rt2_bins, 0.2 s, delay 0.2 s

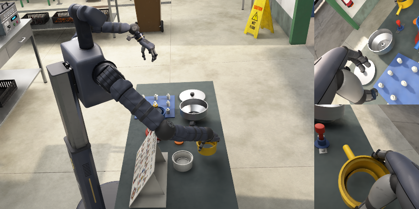R 538 -313 79, -8 30 -95, 95 33 2, 96, tips 16 -14 121, 21 115 118, 4 109 124, -13 106 121, -28 103 102. L 540 341 365, -2 -2 -100, -57 82 0, 47, tips 15 -15 124, 24 -78 126, 6 -78 126, -10 -40 66, -21 -39 60. Base. Camera -337 -1480 1336, 37 74 -55, 87 -49 -7

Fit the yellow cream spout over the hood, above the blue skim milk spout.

0 124 138 141 128 126 157 0 127 127 127 128 128 128 128 128 128 129 127 127 128 128 128 128 128 128 128 128 128 129 128 128 128 128 128 128 128 128 128 128 128 128 128 128 128 128 128 128
